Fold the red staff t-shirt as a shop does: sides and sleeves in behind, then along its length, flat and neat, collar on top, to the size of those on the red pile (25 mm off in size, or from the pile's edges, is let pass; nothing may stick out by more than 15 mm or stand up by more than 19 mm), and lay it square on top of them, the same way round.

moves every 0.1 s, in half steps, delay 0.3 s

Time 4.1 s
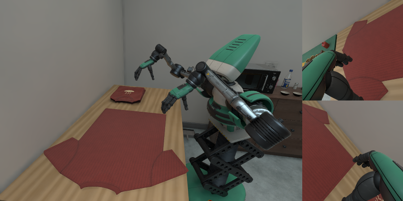C524 R492583523500600500402500482096t515488623i521606624m504606625r487607622l472604602e558581585 L532588426499600500598501518096t515512623i521394624m504394625r487393622l472396602e596571360

hold
R499498510500504500500
R499498526500510500500
R497498543500518500500
R496498553500522500500
R496498560500524500500
R494498564500526500500
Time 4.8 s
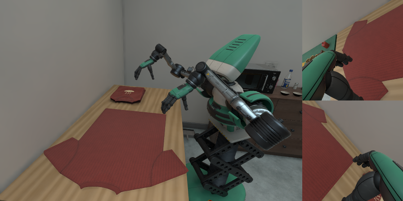C524 R491583526500600500401500486096t515488623i521606624m504606625r487607622l472604602e558582586 L532589426499600500598501518096t515512623i521394624m504394625r487393622l472396602e596571360

R495498567500530500500
R493498571500532500500
R494498574500532500500
R493498578500532500500
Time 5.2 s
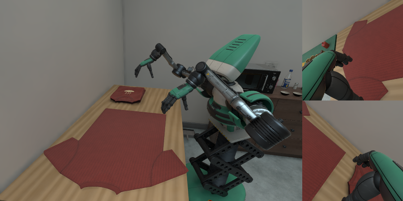C524 R490583539500600499400500504096t515488623i521606624m504606625r487607622l472604602e562582589 L532588426499600500598501518096t515512623i521394624m504394625r487393622l472396602e596571360

R493496578500532500500
R494496580501534498500
R494496577503534500500e513494509
R494498577502532501500
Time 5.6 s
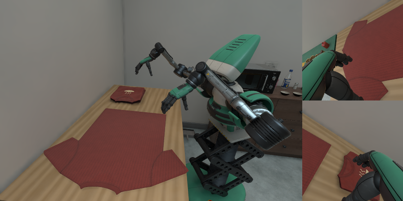C524 R489582554500600499404500527096t515488623i521606624m504606625r487607622l472604602e566582592 L532588426499600500598501518096t515512623i521394624m504394625r487393622l472396602e596571360

R494498574500532500500
R495498570500530500500
R494498564500528500500
R496498560503526500500
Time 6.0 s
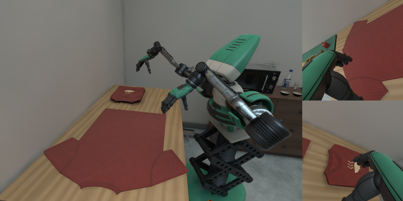C524 R487582570500600500412500548096t515488623i521606624m504606625r487607622l472604602e569582594 L532589426499600500598501518096t515512623i521394624m504394625r487393622l472396602e596571360

R495498554501522498500
R495498546500518500500
R496498531500514500500
hold
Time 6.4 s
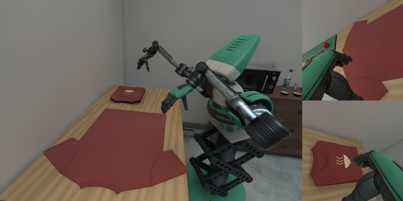C524 R486582583500600500424500565096t515488623i521606624m504606625r487607622l472604602e569582595 L532588426499600500598501518096t515512623i521394624m504394625r487393622l472396602e596571360

hold
hold
hold
B500500498
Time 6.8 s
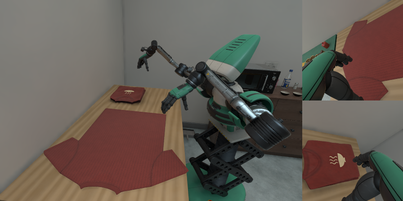C524 R485581589500600499429501570096t515488623i521606624m504606625r487607622l472604602e569582594 L532588426499600500598501518096t515512623i521394624m504394625r487393622l472396602e596571360

B497501489
B491502473
B486503455
B482503442
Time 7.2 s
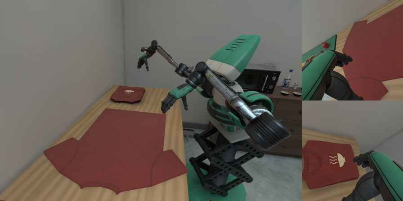C524 R486581589500600500429500571096t515488623i521606624m504606625r487607622l472604602e569582594 L532589426499600500598501517096t515512623i521394624m504394625r487393622l472396602e596571361

B480504434
R502500501 B479504434
B482504439
L500500497 B485503452
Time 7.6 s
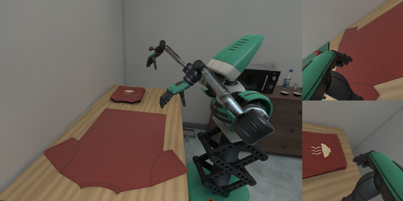C524 R508581608500600500439500579096t515488623i521606624m504606625r487607622l472604602e587582601 L531588440499600501600501504096t515512623i521394624m504394625r487393622l472396602e588571366

B491502468
hold
hold
hold
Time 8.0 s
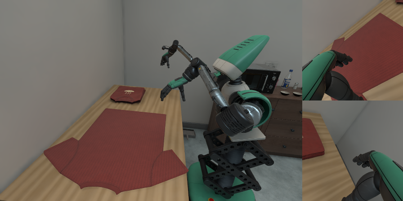C524 R536581627500600500452500588096t515488623i521606624m504606625r487607622l472604602e616582607 L534588457499600500599501489096t515512623i521394624m504394625r487393622l472396602e576571375

hold
hold
hold
hold
